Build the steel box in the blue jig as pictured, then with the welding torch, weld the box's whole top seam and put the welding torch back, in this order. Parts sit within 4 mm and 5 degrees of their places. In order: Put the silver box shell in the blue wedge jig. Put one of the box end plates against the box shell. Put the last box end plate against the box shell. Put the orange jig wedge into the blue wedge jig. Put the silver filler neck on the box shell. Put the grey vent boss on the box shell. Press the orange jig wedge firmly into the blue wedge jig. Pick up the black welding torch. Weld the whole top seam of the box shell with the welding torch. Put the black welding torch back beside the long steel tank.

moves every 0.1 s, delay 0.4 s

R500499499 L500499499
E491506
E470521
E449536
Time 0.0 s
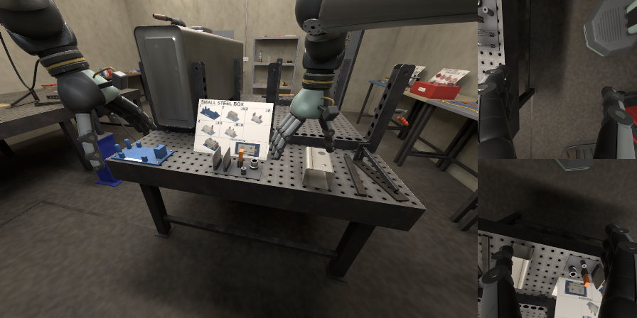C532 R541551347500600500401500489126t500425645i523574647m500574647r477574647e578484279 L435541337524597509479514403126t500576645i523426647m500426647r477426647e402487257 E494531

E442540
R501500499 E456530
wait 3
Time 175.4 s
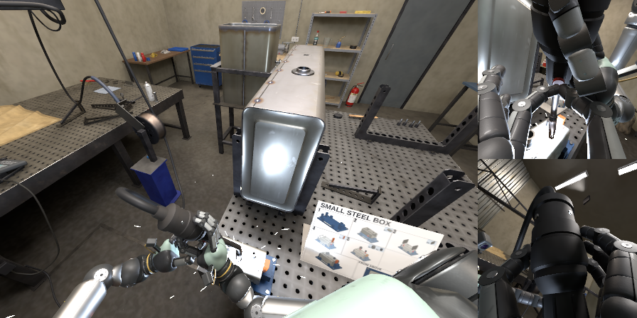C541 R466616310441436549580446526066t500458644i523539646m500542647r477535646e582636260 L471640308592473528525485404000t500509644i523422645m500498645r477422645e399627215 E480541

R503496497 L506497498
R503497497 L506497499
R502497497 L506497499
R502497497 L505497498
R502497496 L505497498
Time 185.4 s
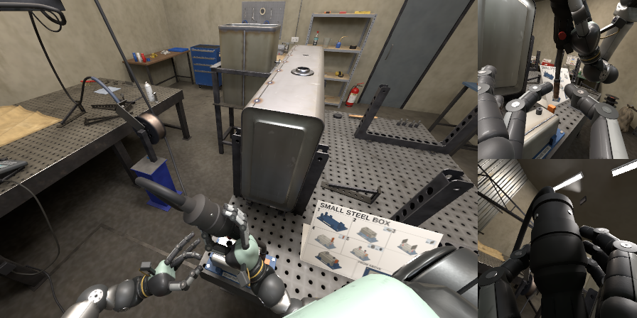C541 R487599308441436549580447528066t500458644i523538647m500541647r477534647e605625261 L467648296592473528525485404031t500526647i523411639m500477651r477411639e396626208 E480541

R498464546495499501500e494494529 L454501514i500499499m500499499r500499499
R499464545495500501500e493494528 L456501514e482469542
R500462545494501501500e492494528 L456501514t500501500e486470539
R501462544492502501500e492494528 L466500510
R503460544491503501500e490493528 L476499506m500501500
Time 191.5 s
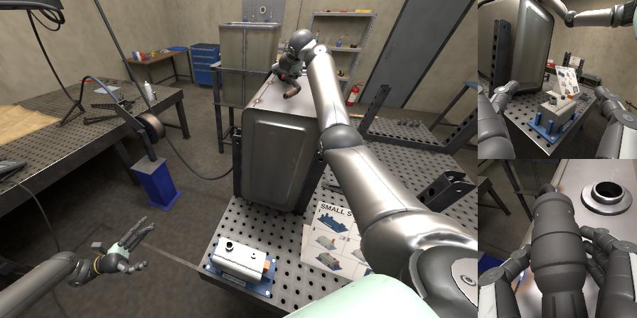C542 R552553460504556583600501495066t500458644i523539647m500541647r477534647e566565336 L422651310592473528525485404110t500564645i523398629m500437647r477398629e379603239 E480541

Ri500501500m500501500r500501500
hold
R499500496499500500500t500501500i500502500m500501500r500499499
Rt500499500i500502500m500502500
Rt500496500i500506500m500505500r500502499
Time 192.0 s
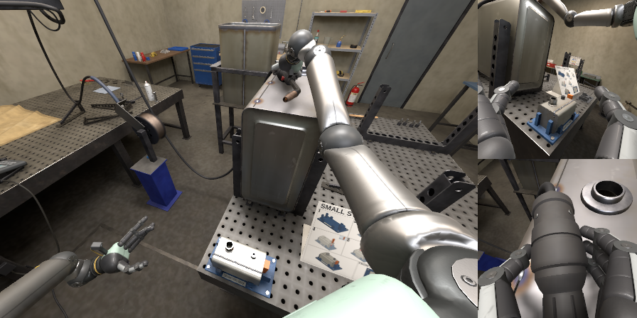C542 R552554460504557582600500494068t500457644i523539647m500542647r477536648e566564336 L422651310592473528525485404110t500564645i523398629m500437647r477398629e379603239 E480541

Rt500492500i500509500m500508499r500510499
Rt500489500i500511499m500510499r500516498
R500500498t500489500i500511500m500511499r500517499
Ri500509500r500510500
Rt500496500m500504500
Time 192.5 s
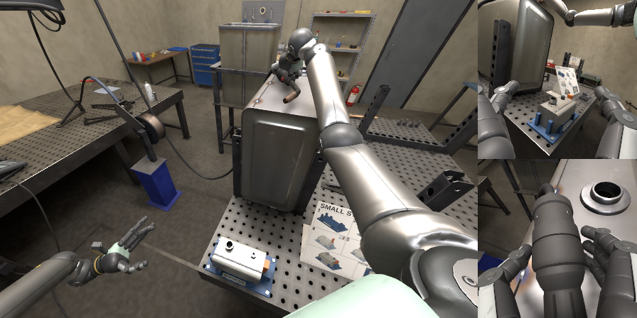C541 R552553461504557582600501494073t500454644i523542647m500545647r477540647e566564337 L422651311592473528525486404110t500564645i523398629m500437647r477398629e380603240 E480541

Rm500501500
Rm500499500r500499500
Rm500499500
hold
hold
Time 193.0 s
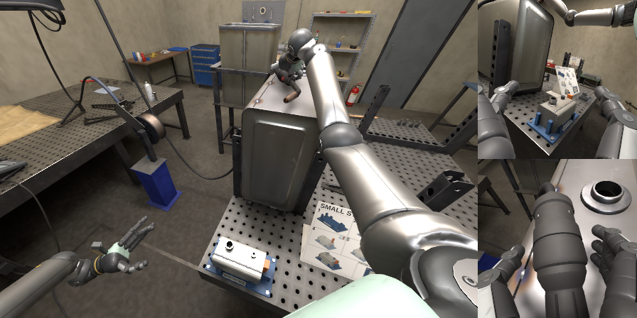C541 R552553461505557582600501494098t500442645i523556647m500558647r477558646e566564337 L422651311592473528525485404110t500564645i523398629m500437647r477398629e380603240 E480541

R501500499
hold
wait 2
R500489490
R499478482
R498469476e498497501
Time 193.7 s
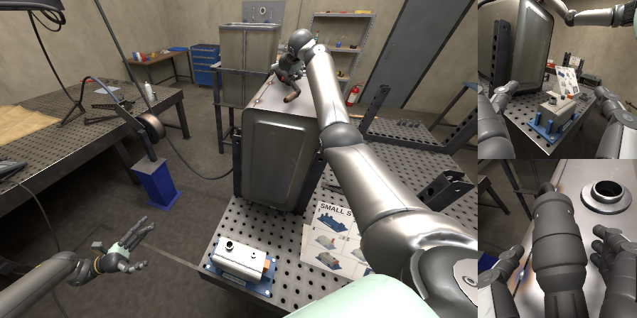C541 R552553461505557582600501494098t500442645i523557647m500557646r477557646e566564337 L422651311592473528525485404110t500564645i523398629m500437647r477398629e380603240 E480541

R498467471501500500500e496497501
R498468465503499500500
R499470460505498500500
R500475456506498500500
R501478453507497500500
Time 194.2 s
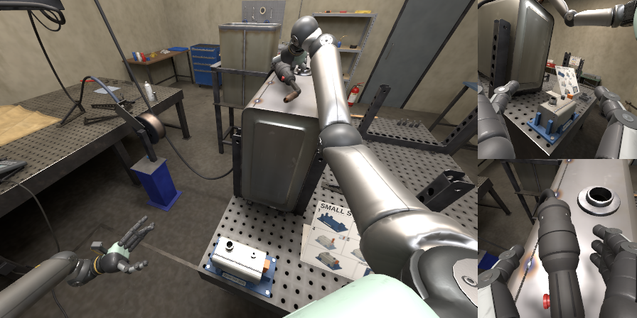C541 R552544454505557582600501494098t500442645i523557647m500557646r477557646e565564337 L422651311592473528525485404110t500564645i523398629m500437647r477398629e379603240 E480541

R501480452508497500500
R501482456507498500500
R501486465505499500500
R501491476504499500500
R501495488
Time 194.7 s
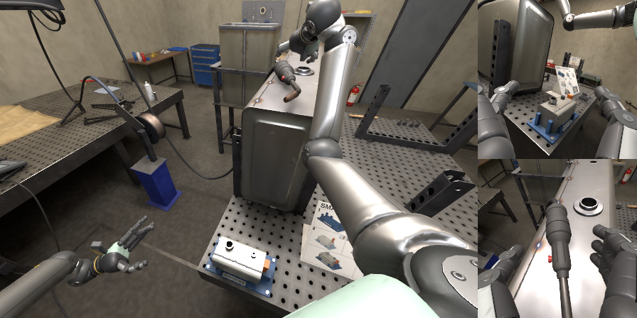C541 R552529431501547588600501498098t500442645i523557647m500557647r477557646e557573336 L422651311592473528525485404110t500564645i523398629m500437647r477398629e379603240 E480541

hold
hold
hold
hold
hold
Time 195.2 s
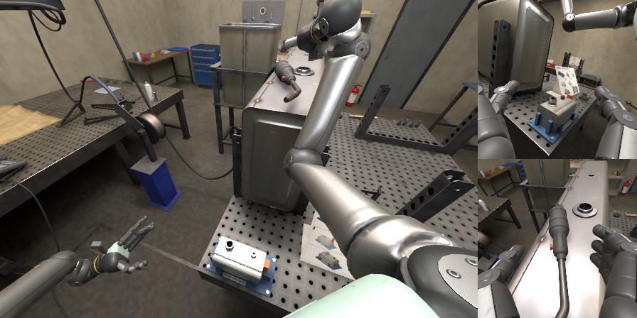C541 R552524419499539592600502500098t500442645i523557647m500557647r477557646e545579334 L422651311592473528525485404110t500564645i523398629m500437647r477398629e380603241 E480541

hold
hold
hold
hold
hold
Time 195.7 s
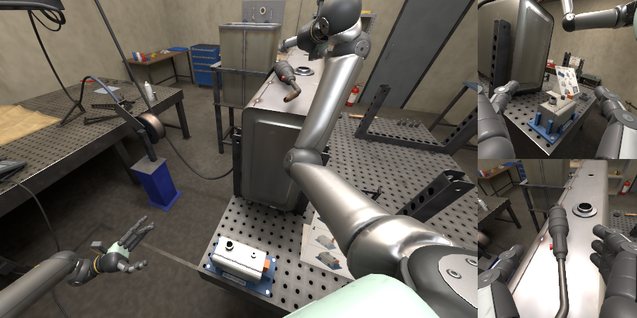C541 R552524419499540592600502500098t500442645i523557647m500557647r477557646e545579334 L422651311592473528525486404110t500564645i523398629m500437647r477398629e380603240 E480541

hold
hold
hold
hold
hold
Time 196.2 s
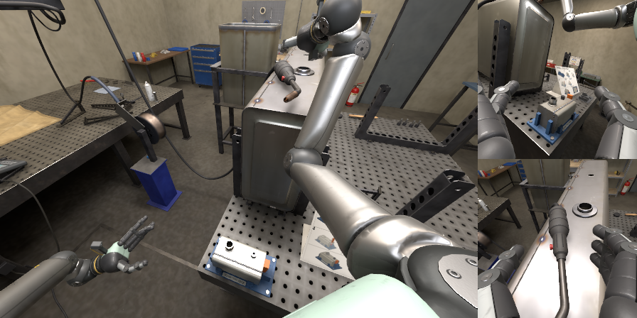C541 R552524419499540592600502500098t500442645i523557647m500557647r477557646e545579334 L422651311592473528525485404110t500564645i523398629m500437647r477398629e379603240 E480541

done
